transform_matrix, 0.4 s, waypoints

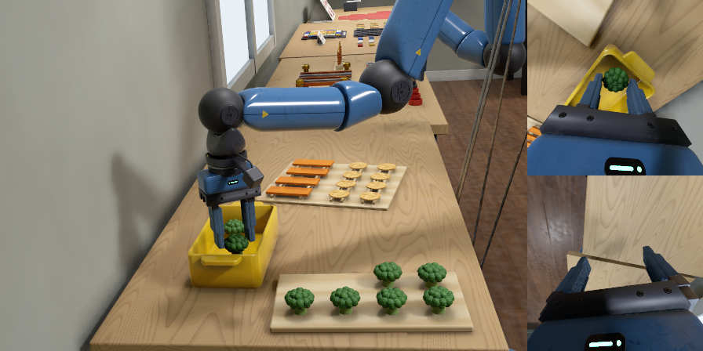R 332 -345 160, 11 -6 -99, 72 70 4, 94. L 391 599 84, -1 0 -100, 70 71 -1, 44. Base. Camera -137 1526 568, 42 -84 -33, -90 -42 -7
right matrix: -0.688 0.718 0.107 0.332 0.716 0.695 -0.058 -0.345 -0.116 0.037 -0.993 0.160; gripper: 0.094
left matrix: -0.713 0.701 -0.005 0.391 0.701 0.713 -0.003 0.599 0.002 -0.006 -1.000 0.084; gripper: 0.044
base: 0.000 0.000 0.000

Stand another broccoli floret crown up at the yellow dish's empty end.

left matrix: -0.717 0.697 -0.006 0.391 0.697 0.717 -0.005 0.599 0.001 -0.008 -1.000 0.052; gripper: 0.043
